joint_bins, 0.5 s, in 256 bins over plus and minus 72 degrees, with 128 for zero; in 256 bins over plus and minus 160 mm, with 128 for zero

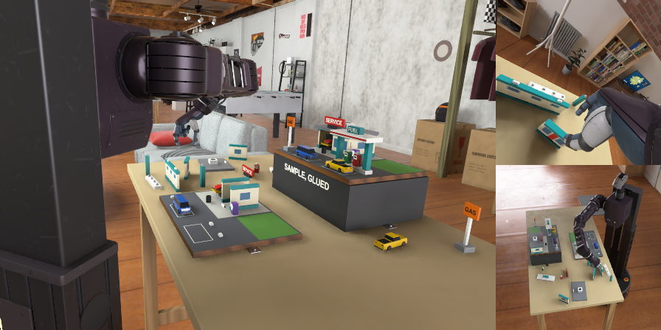R joints 88 2 -100 48 132 -71 -79, 531 100 966, 0 0 -100, -42 91 0, 23, tips 13 15 104, 13 64 106, 6 37 63, -8 34 56, -18 33 50. Torso joints 682. Base. Camera -456 -495 1187, 91 35 -25, 36 -93 3

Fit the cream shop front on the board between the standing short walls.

125 127 124 125 130 131 124 72 128 128 128 128 128 128 128 128 128 128 128 128 128 128 128 128 128 128 128
